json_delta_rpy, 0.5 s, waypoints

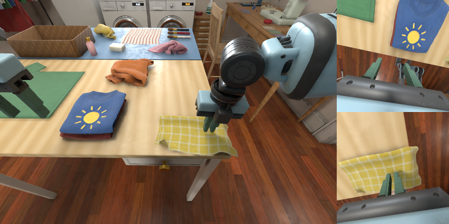R 472 -118 837, 1 5 -100, -4 -100 -5, 9. L 429 318 948, 0 0 -100, 0 -100 0, 60. Base. Camera 233 2 1171, 67 1 -75, 2 -100 0

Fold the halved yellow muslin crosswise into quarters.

{"right": {"position": {"x": -3.0, "y": -34.2, "z": 10.4}, "rotation": {"roll": 14.1, "pitch": -0.4, "yaw": 0.0}, "grip": 0.20}, "left": {"position": {"x": 0.1, "y": -0.3, "z": -0.3}}, "base": {"forward": 0.0, "left": 0.1, "turn_left": 0.0}}
